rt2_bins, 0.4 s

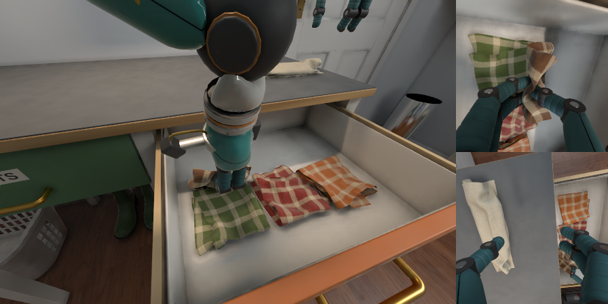R 542 -382 313, 1 1 -100, -99 12 -1, 84, tips 0 -51 146, 12 50 146, -12 50 146. L 382 -81 91, 28 0 -96, 96 0 28, 0, tips 0 3 142, 12 -9 146, -12 -7 145. Base. Head -18 40. Camera 180 -26 322, 73 -24 -64, -31 -95 0

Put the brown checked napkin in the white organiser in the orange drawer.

0 128 128 128 128 128 128 87 128 128 128 128 128 128 128 128 128 109 129 110 128 132 128 255 128 128 128 128 128 128 128 128 128 128 128 128 128 128
